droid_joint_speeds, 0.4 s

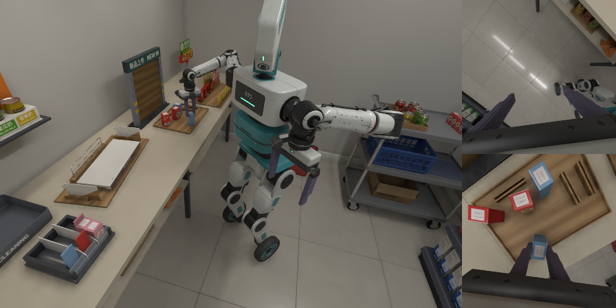R joints 85 125 -99 128 -96 78 -86, 180 -507 82, 0 0 -100, -100 2 0, 36. L joints 13 111 6 110 116 -100 21, 326 441 307, 0 0 -100, 0 -100 0, 128. Torso joints 370. Base. Camera 826 774 851, -49 -63 -60, -82 57 7

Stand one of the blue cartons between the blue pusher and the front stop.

[0.00, 0.02, 0.11, 0.02, 0.06, 0.08, -0.01, 0.74, 0.01, 0.00, 0.00, 0.00, 0.00, 0.00, 0.00, 0.00, 0.000, 0.000, 0.000, 0.000]
